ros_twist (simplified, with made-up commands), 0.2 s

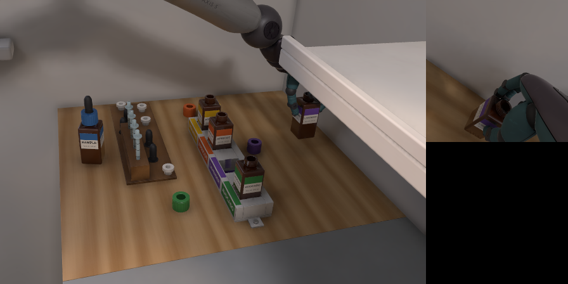R 735 -420 111, 13 -9 -99, 80 -58 15, 38, tips 15 19 124, 23 72 126, 6 71 125, -10 41 58, -21 41 53. Base. Camera -84 -709 534, 71 46 -53, 57 -82 7

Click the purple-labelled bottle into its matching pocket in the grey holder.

twist: {linear: {x: -0.168, y: 0.050, z: 0.113}, angular: {x: 0.01, y: 0.01, z: -0.02}}
gripper: {position: 0.023}
thumb: {thumb_x: 0.000, thumb_y: 0.000, thumb_z: 0.000}
index: {index_x: 0.000, index_y: 0.000, index_z: 0.000}
middle: {middle_x: 0.000, middle_y: 0.000, middle_z: 0.000}
ring: {ring_x: -0.005, ring_y: 0.004, ring_z: -0.006}
little: {little_x: 0.000, little_y: 0.000, little_z: 0.000}
cmd_vel: {linear: {x: 0.000, y: 0.000}, angular: {z: 0.00}}
